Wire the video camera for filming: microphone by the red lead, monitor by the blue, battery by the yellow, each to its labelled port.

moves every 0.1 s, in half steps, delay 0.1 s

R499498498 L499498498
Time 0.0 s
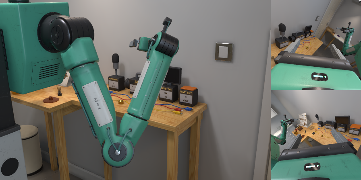C517 R508548538473519594594526522110e483615456 L406554630598514484488474404110e295605595

B500495501
B501482503
B503466505
B504453506
B504450507
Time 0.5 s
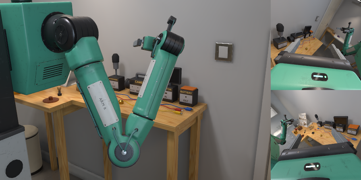C517 R514547535472520594594525523110e489615453 L411554626598514485489474404110e300605591

B503454506
B502467505
B501484502
hold
hold
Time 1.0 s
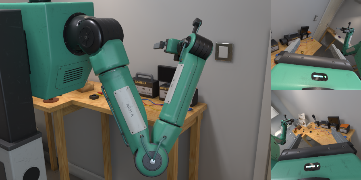C517 R530548526470519594593526525110e507615444 L426553615598514486490474404110e315605578

hold
hold
hold
hold
hold
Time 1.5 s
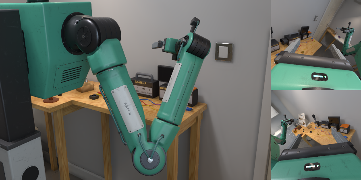C517 R529548527470519594593526524110e506615445 L425554616598514486490474404110e315605579

hold
R504504512498506501460 L507504509498494501460
R512514529495514504460 L519512521495486504460
R520522548492522506460 L528522536491476507460
R525528561491528507460 L534526547489468509460
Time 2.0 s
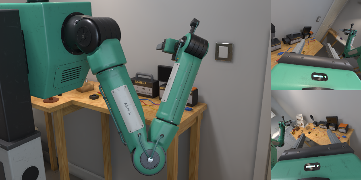C517 R531550531476521595594528518070e506616445 L427556619599515492497471404068e316605579

R529530566491532507466 L538528552489466509468
R529532566489532509500e500508533 L540530550489466509500
R531532565489532509500e504508540 L540530550487466510500
R531532565489534509500e503508546 L538530552487464510500
R531532565488534507500e504510553 L538530552487464510500
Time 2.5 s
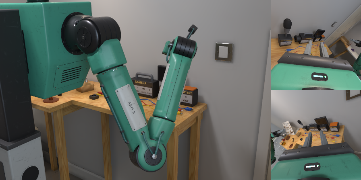C517 R539558548500530596593535489028e506617452 L438564633595524519528462412028e321606584

R531534565488532507500 L537530550487466510500
R531534565489532509500 L537530550489466511500
R529532563489534509500 L537530550489466511500
R528532562489534509500 L535528548490466510500
R527532560489532509500 L533528545489464509500
